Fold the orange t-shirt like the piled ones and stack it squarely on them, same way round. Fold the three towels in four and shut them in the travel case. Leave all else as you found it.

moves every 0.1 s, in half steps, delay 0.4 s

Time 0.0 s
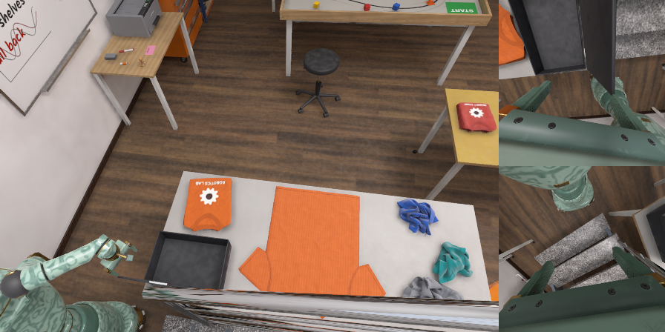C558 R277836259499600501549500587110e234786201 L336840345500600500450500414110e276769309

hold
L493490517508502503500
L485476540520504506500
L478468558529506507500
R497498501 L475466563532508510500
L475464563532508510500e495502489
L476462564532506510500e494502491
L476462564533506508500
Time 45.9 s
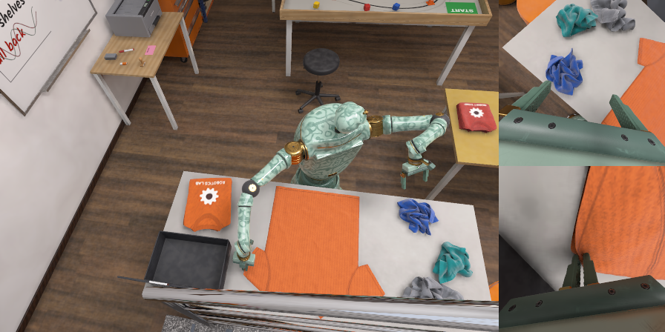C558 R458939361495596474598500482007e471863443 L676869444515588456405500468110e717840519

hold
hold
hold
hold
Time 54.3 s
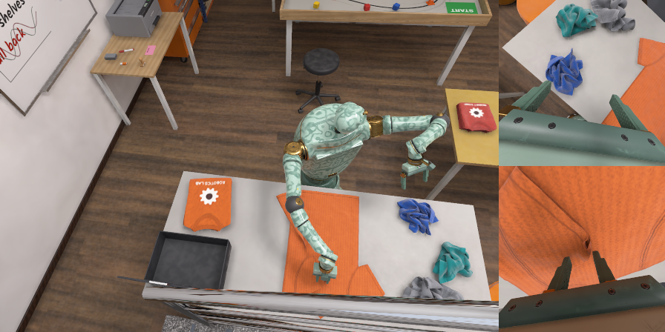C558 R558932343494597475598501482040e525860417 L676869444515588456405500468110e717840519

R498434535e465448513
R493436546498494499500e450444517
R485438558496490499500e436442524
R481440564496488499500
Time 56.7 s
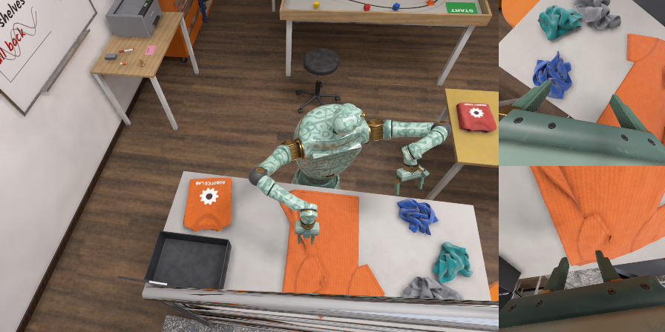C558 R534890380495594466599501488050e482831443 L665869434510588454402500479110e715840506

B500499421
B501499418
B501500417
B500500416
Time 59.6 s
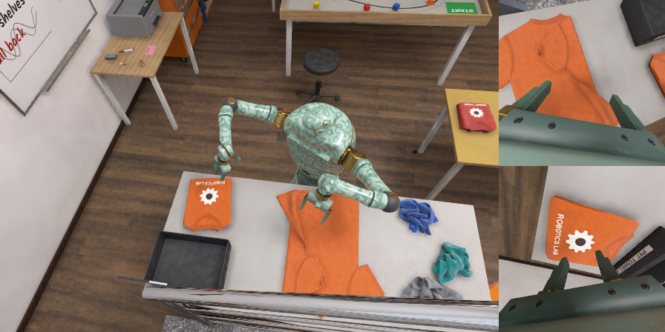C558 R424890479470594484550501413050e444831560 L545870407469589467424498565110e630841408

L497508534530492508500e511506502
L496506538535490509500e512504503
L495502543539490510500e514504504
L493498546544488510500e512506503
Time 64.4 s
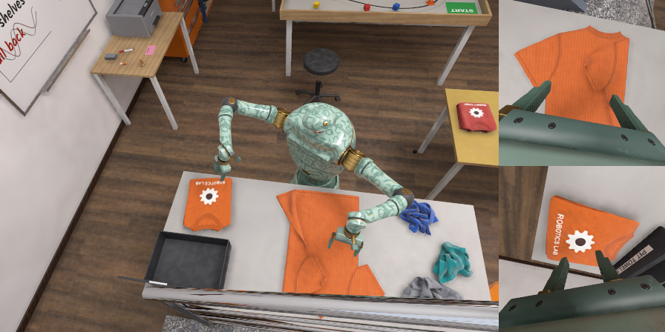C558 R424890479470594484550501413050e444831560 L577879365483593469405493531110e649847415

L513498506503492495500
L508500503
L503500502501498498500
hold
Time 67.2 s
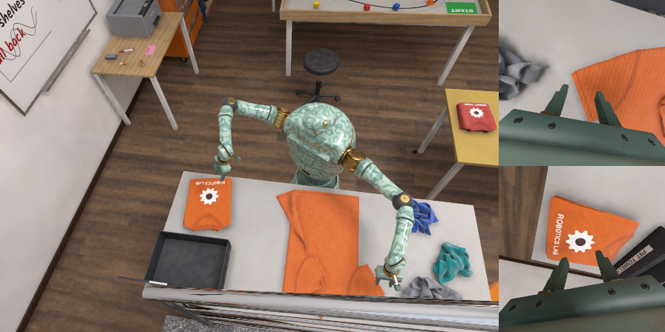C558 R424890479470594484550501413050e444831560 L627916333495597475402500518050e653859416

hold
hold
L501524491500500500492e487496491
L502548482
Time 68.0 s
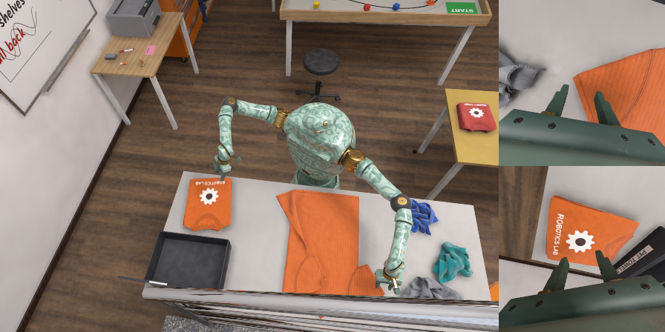C558 R424890479470594484550501413050e444831560 L628926331496597475402500518042e651860414

L500520500
L500512500
L502510501
L502512501500500500500
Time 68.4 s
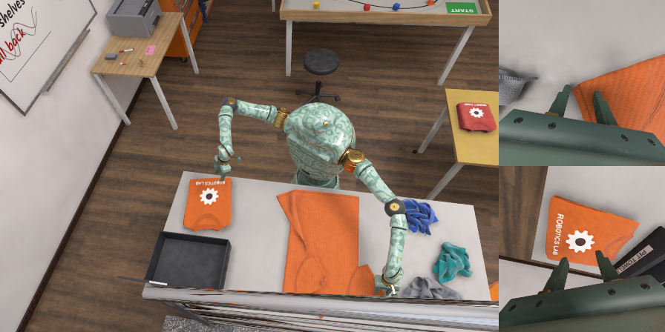C558 R424890479470594484550501413050e444831560 L628937327496597475402500519042e644863410

hold
hold
L499512502501500498494
L496512502501500498488
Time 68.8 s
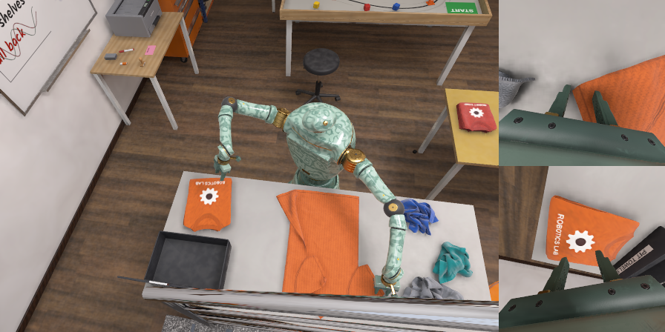C558 R424890479470594483550501413050e444831560 L628939327495597474402500518042e643864410

hold
L499512502499500497494
L497512501
L497512501501500498494
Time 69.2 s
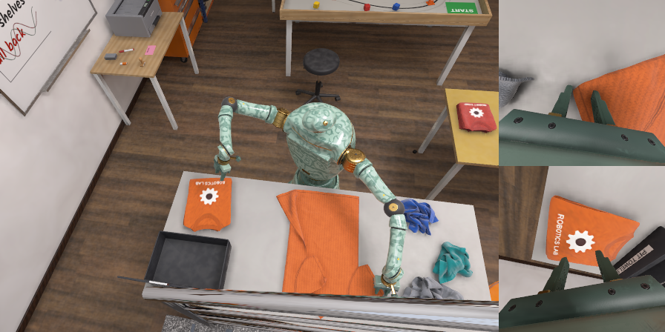C558 R424890479470594483550501413050e444831560 L627939327494596474402499518030e643864410

L496512502
L496512502501500498494
L496512502
L497512501501500498497
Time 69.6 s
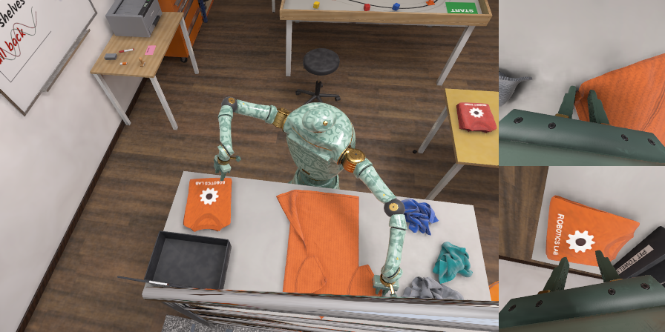C558 R424890479470594483550501413050e444831560 L627939328494596474402499518018e643864410

L496512502
L496512502501500498495
L496512502
L496512502
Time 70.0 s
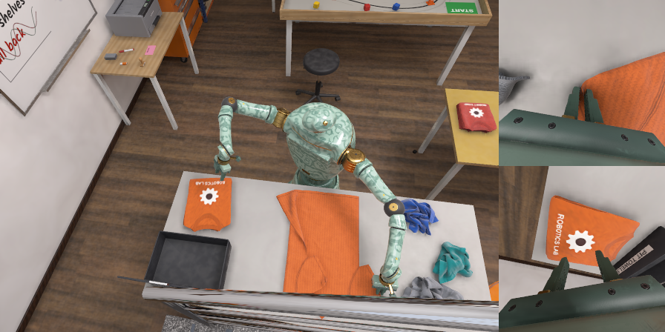C558 R424890479470594483550501413050e444831560 L626939328494596474402499518008e643864410

hold
hold
hold
hold
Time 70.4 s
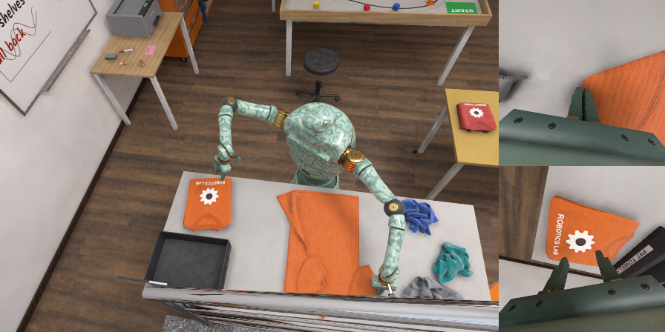C558 R424890479470594483550501413050e444831560 L625939328495596474402500518003e643864410

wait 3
L496482502
L493454503
L489436502
L485436504
L478442504e502476501
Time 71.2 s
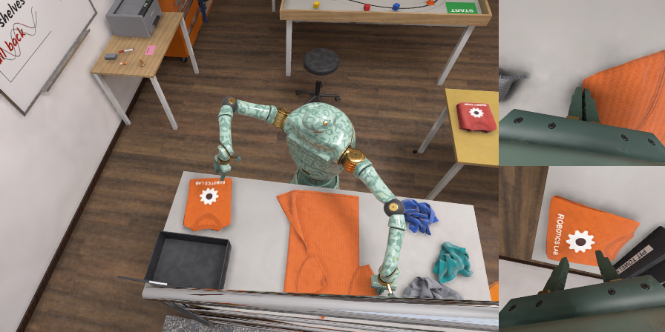C558 R424890479470594483550501413050e444831560 L625938328495596474402500518003e643864410

L473446504
L468448505
L464450507
L458452508
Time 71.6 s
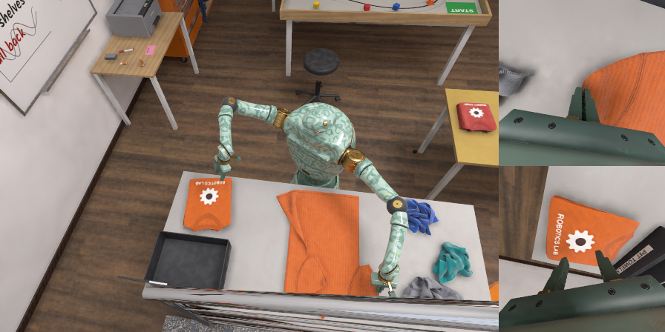C558 R424890479470594484550501413050e444831560 L622926329495596474402500518003e645861411

L456454509
L450458510
L447462510
L443466510
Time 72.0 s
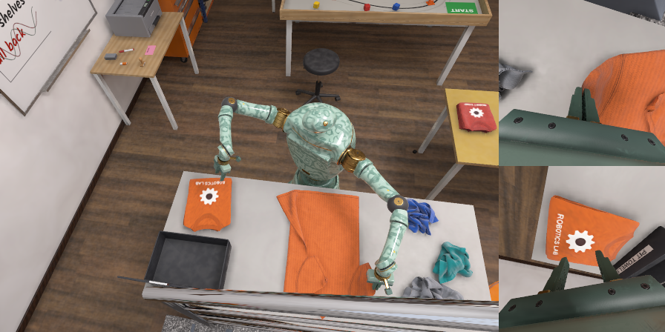C558 R424890479470594484550501413050e444831560 L615915330495597474402500518003e645856411

L440468510
L437472511
L436476513
L434480511e464480493
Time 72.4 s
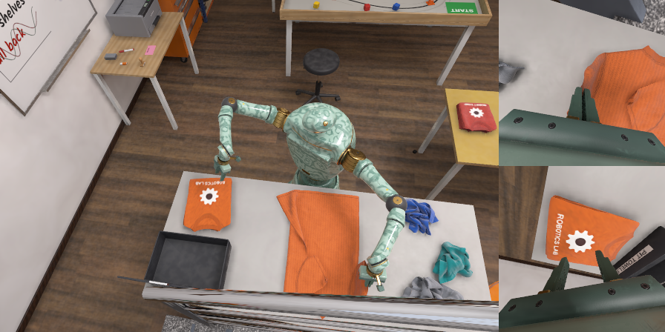C558 R424890479470594484550501413050e444831560 L604907332495597474402500518003e642853410

L432484512e461476490
L432488512
L431494514
L431498514
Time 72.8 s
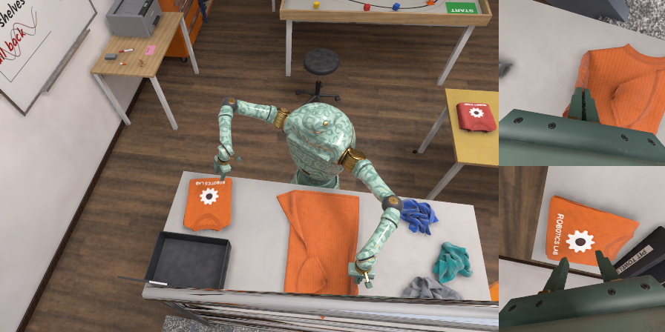C558 R424890479470594484550501413050e444831560 L591901334495597475402500518003e637850408

L432502512
L432506512
L432510512
L432516512
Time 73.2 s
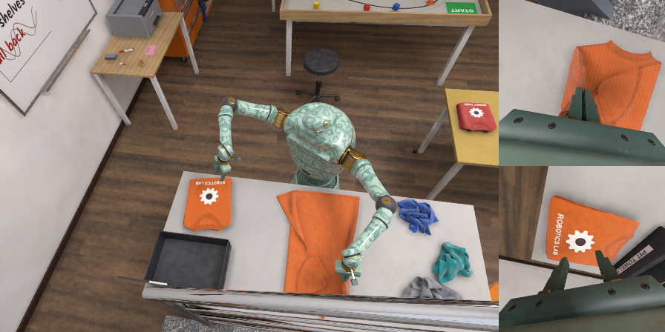C558 R424890479470594484550501413050e444831560 L576899337495597475402500518003e628846406

L434520511
L437524511
L439526512
L444530511
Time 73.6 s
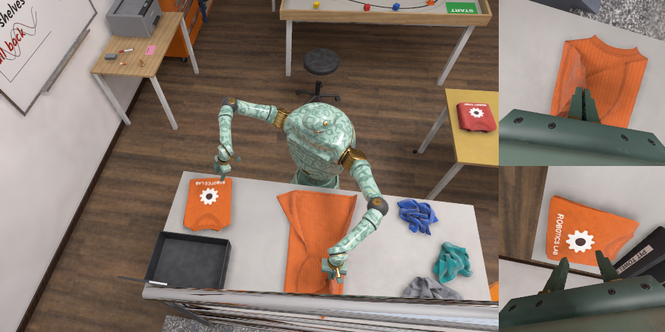C558 R424890479470594484550501413050e444831560 L561901340495597475402500518003e618845404

L447534510e454508500
L450540510
L451540508
L458544508
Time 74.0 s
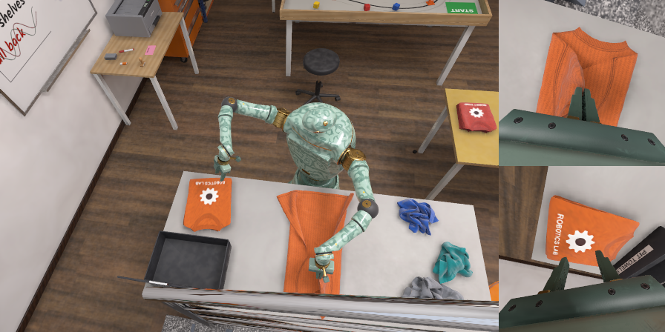C558 R424890479470594484550501413050e444831560 L548907342495597475402500518003e607846403

L464542507
L478528504
hold
hold
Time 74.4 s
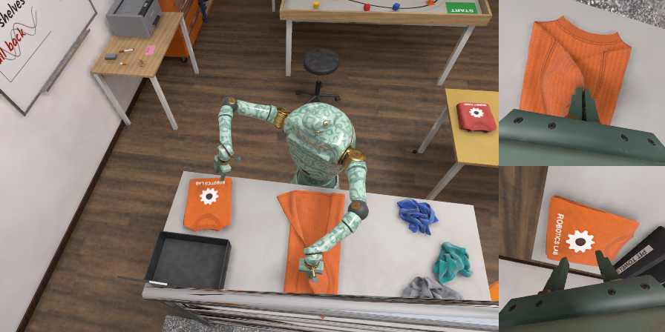C558 R424890479470594484550501413050e444831560 L537916344495597475402500518003e597850403

hold
hold
L489520502498500499500
L479542505
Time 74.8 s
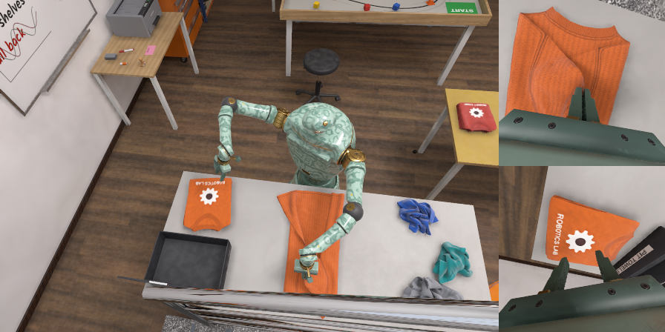C558 R424890479470594484550501413050e444831560 L533921345495597475402500518003e592853403

L478550504
L483544503
L491532503
L494522501
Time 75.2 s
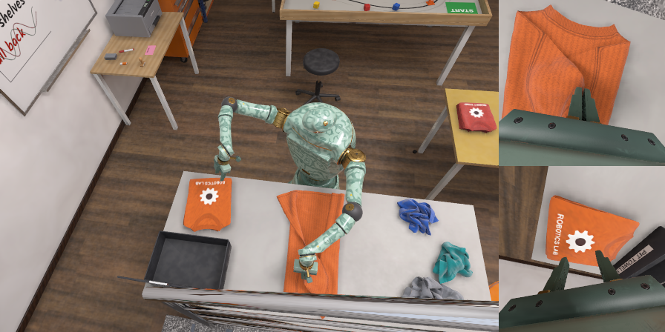C558 R424890479470594484550501413050e444831560 L532924345495597475402500518003e591854403

L497516501
L499514502
hold
L502502501
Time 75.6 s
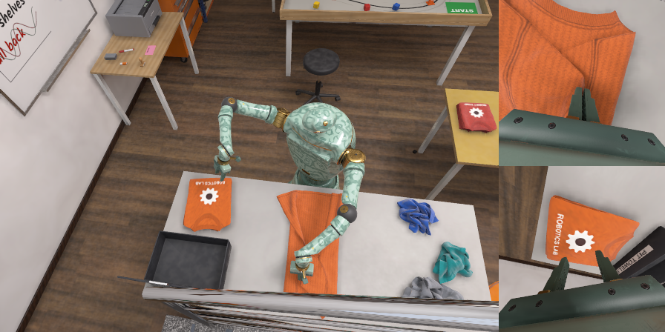C558 R424890479470594484550501413050e444831560 L528932346495597474402500518003e586860404

hold
hold
L497498501500500500511
L494498501500500500527
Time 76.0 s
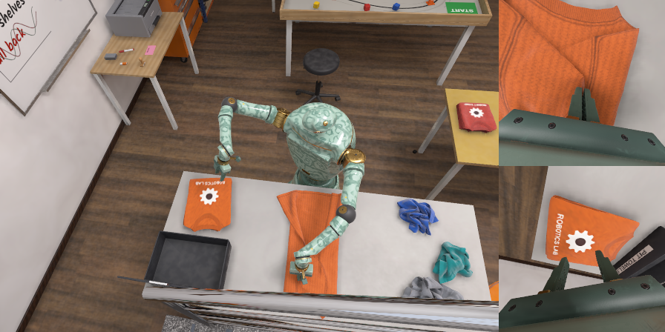C558 R424890479470594484550501413050e444831560 L528935346495597474402500518003e585862404

L493498503
L492496502
L492494502
L492492502500500500510
L493484503
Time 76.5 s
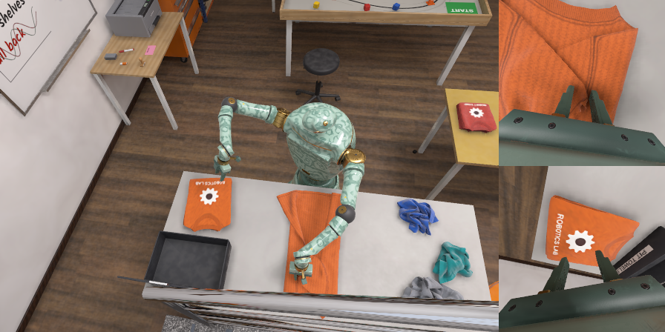C558 R424890479470594484550501413050e444831560 L527935346495597474402500518030e585862404

L494474506
L493470507
L493468510500500500510
L503454521e521458497
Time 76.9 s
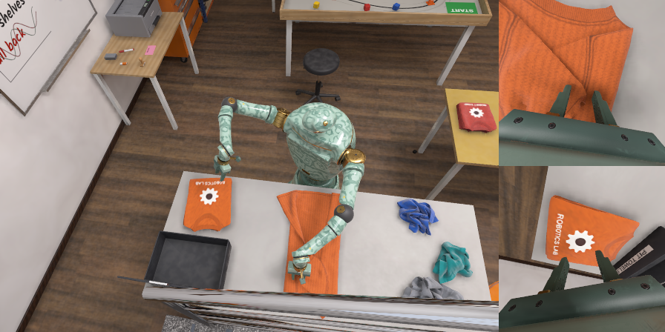C558 R424890479470594484550501413050e444831560 L525934346495597475402500518040e583862405

L515440532e541444494
L523434537e549444495
L525436538500502500500e552448499
L531440547503508499500
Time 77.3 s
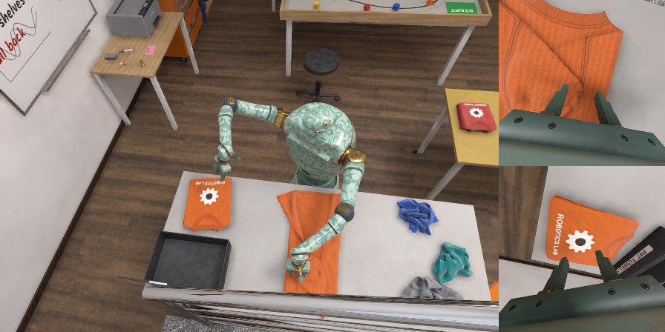C558 R424890479470594484550501413050e444831560 L524927348495597474402500518050e583859405

L540446556504514498500
L546448560504518498500
L545450562504520498500
L545450562506520499500
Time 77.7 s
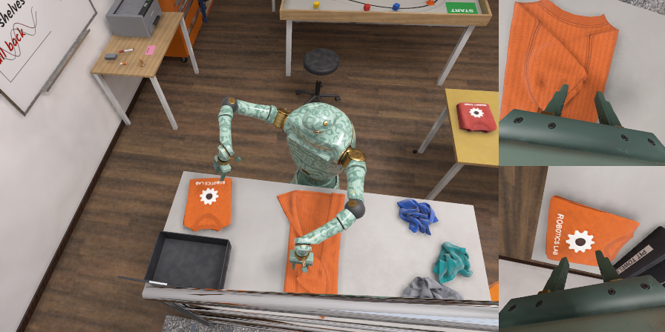C558 R424890479470594484550501413050e444831560 L529914356495596474402500519050e593847404

L545450562506520499500
L545450562504520498500
L544450561504520498500
L544450561504518498500e560480521
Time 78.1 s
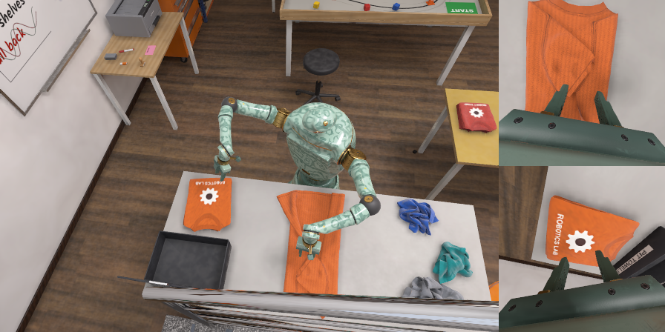C558 R424890479470594484550501413050e444831560 L538903368493597477405500532050e608840404

L541452557504518498500
L528470538
L512488515503504499500
hold
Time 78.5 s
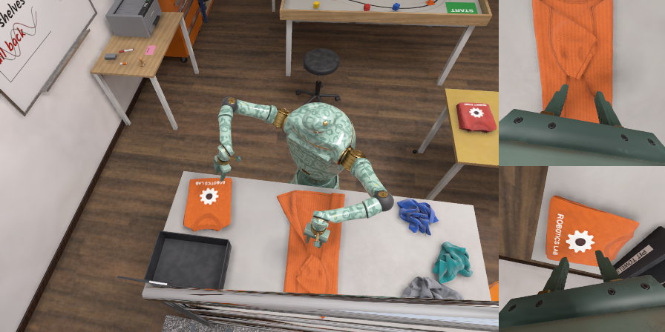C558 R424890479470594484550501413050e444831560 L547893380490597480411500545050e622836407

hold
B500500501
B497499507
B492497520
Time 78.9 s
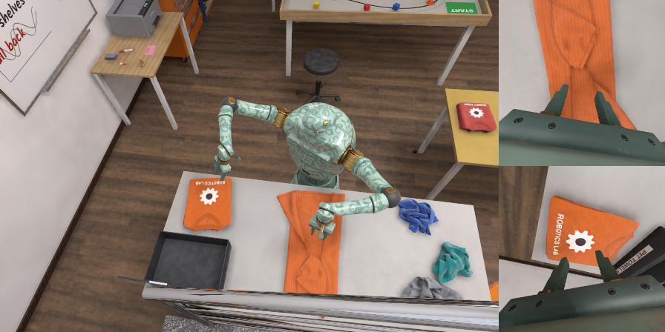C558 R424890479470594484550501413050e444831560 L552888387489598482414500550050e629834410

B487495535
B482493549
B478491559
B475490568
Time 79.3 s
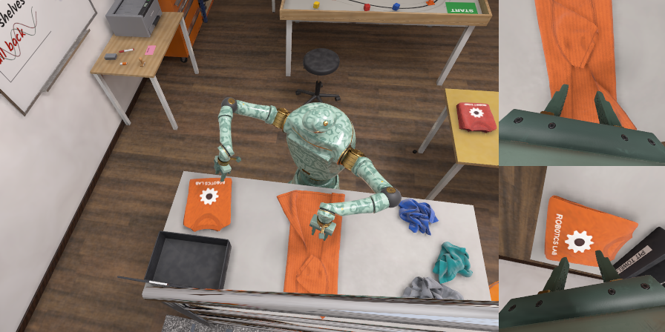C558 R425890477470594483551501414050e444831560 L554888387490598482413500549050e630834411

B473489573
B472488575
B472488574
B474490570
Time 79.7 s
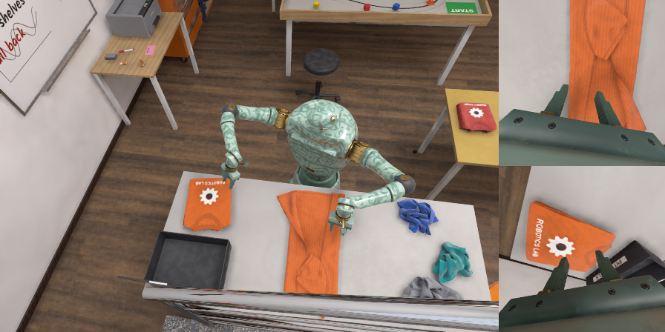C558 R439890463473594479563501422050e444831549 L580888393493598481407500536050e649834426

B476491563
B480492553
B485494541
B490496527
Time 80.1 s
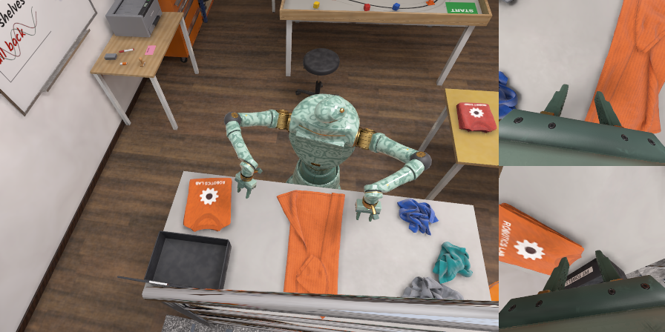C558 R461890447478594474578501438050e449831532 L615888410497598480401500514050e675834456

B495498512
hold
hold
hold
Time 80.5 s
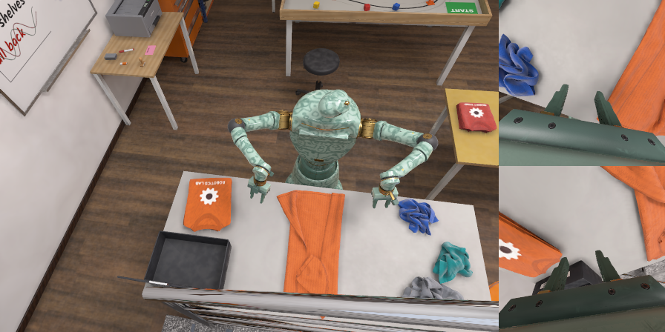C558 R478890440482594471587501450050e454831520 L635887424500598479400500500050e690834482

hold
R520506521506490499492 L481502521503510499500
R539516538512482496500 L459504540508520498500
R550520548515478496500 L449506550509524497500
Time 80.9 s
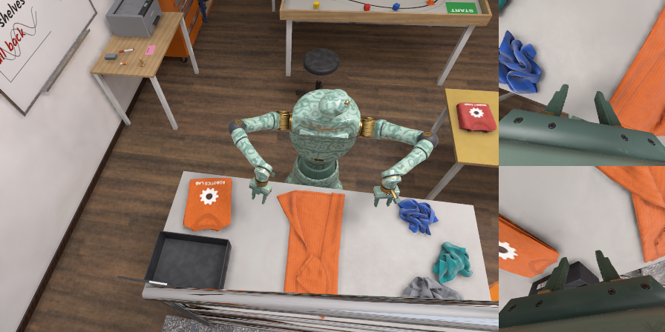C558 R479890439483594471587501451050e455831519 L636888425500598479400500499050e691834485

R551518546515476496500 L449506550509524497500
R551518546517476497500 L450506549508524498500
R551518546518478495500 L450506549510524499500
R551520546516478494500 L450508549510524499500
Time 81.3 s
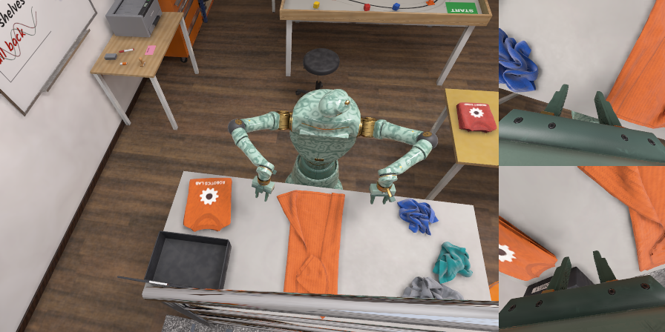C558 R485892444486596474591502458042e454831520 L631888431499599483400501508050e690833485

R549520545515476496500 L450508549511524498500
R549520545515476496500 L450506549509524497500
R551518546516478494500 L450506549508524498500
R551518546516478494500 L450506549510524499500
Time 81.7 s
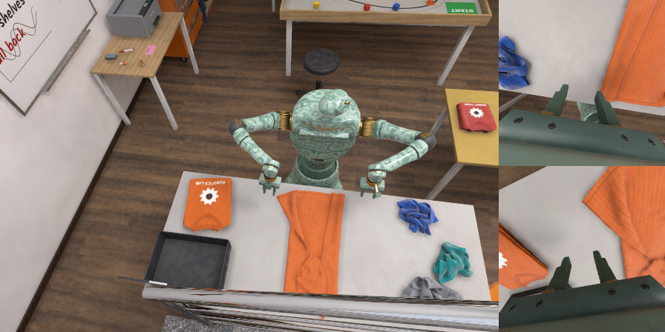C558 R495896454493598484597503475042e455831519 L621890441499599489403502526050e686831482

R546516543515478496500 L455506545510522499500
R527512528511486498500 L471502529506514499500
R509504511
hold
